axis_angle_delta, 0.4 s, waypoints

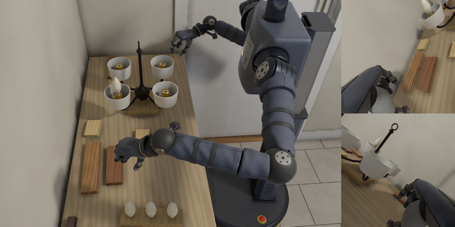R 393 -324 963, 47 24 -85, 76 38 53, 32, tips 15 14 124, 15 79 126, 6 44 74, -10 40 66, -21 39 60. L 541 426 1033, 21 2 -98, -83 53 -16, 30, tips 15 -16 125, 15 -78 126, 6 -44 74, -10 -40 66, -22 -39 59. Base. Camera 389 1093 1894, 2 -72 -69, -100 -3 0

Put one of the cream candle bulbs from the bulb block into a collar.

right position: 0.0 0.0 0.0; thumb: 0.0 0.0 0.0; index: 0.0 0.0 0.0; middle: 0.0 0.0 0.0; ring: 0.0 0.0 0.0; little: 0.0 0.0 0.0
left position: -0.5 7.8 -2.1; rotation: -0.12 0.96 0.26 12.5; gripper: 3.0; thumb: 0.0 0.0 0.0; index: 0.0 0.0 0.0; middle: 0.0 0.0 0.0; ring: 0.0 0.0 0.0; little: 0.0 0.0 0.0
base: 0.0 0.0 0.0
